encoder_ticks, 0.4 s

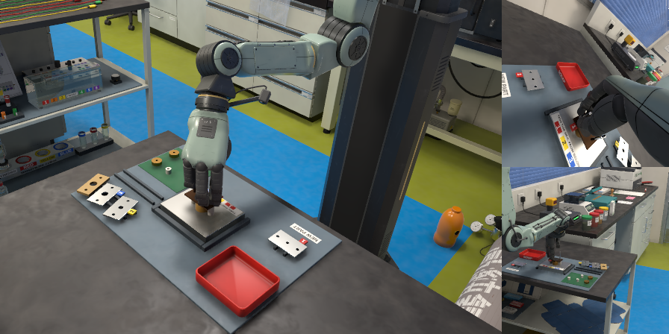R joints 8 5 93 27 -72 -48, 576 33 76, 0 0 -100, 79 61 0, 3, tips 20 44 149, 30 66 150, 8 67 150, -13 49 72. Torso joints 762. Base. Camera 1066 585 641, -61 -57 -56, -71 70 8
2139,2104,3109,2355,1224,1501,3,20,44,149,30,66,150,8,67,150,-13,49,72,762,0,0,2048

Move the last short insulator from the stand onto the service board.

2139,2109,3179,2346,1156,1537,0,21,50,147,30,62,149,8,63,149,-13,50,71,762,0,0,2048
